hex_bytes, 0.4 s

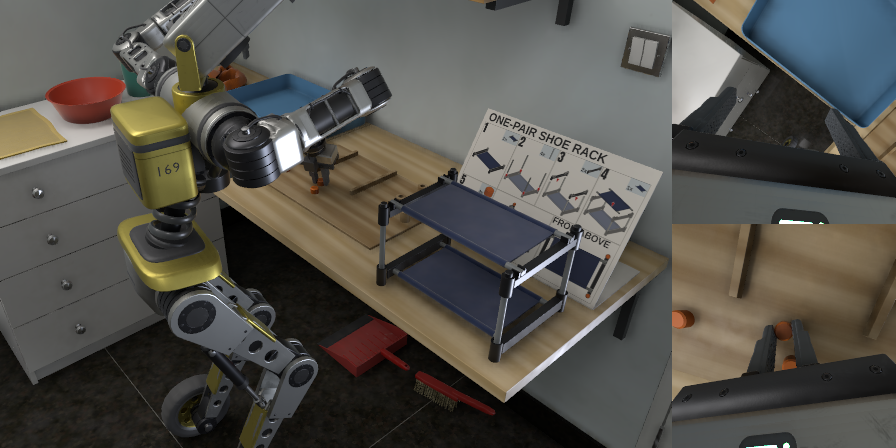R -51 834 1493, 12 94 32, 93 0 -36, 21. L -327 597 1863, 4 96 29, 90 10 -43, 110. Base. Camera 859, -1 55 84, 100 1 0

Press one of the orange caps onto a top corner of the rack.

82A88C6AA7EE802835FFF800800800800800800000800800800
